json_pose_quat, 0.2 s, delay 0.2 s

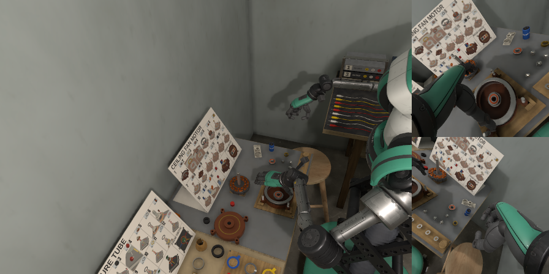R 397 -321 190, -3 16 -99, 98 18 0, 17, tips 17 24 107, 17 69 108, 6 44 75, -10 40 66, -21 39 60. L 420 20 84, 1 -12 -99, -96 27 -4, 96, tips 15 29 113, 21 -122 114, 4 -123 115, -12 -123 112, -29 -119 91. Base. Camera 238 836 1235, 37 -62 -70, -91 -39 -13
{"right": {"position": [0.397, -0.321, 0.190], "rotation": [0.062, -0.640, -0.764, -0.052], "gripper": 0.017, "thumb": [0.017, 0.024, 0.107], "index": [0.017, 0.069, 0.108], "middle": [0.006, 0.044, 0.075], "ring": [-0.010, 0.040, 0.066], "little": [-0.021, 0.039, 0.060]}, "left": {"position": [0.420, 0.020, 0.084], "rotation": [0.033, 0.602, -0.796, 0.052], "gripper": 0.096, "thumb": [0.015, 0.029, 0.113], "index": [0.021, -0.122, 0.114], "middle": [0.004, -0.123, 0.115], "ring": [-0.012, -0.123, 0.112], "little": [-0.029, -0.119, 0.091]}, "base": [0.000, 0.000, 0.000]}

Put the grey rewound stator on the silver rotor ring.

{"right": {"position": [0.397, -0.320, 0.190], "ring": [-0.010, 0.040, 0.065], "little": [-0.021, 0.039, 0.059]}, "left": {"position": [0.457, 0.036, 0.102], "rotation": [0.086, 0.588, -0.792, 0.140], "thumb": [0.014, 0.029, 0.113], "ring": [-0.012, -0.123, 0.111], "little": [-0.028, -0.119, 0.091]}}
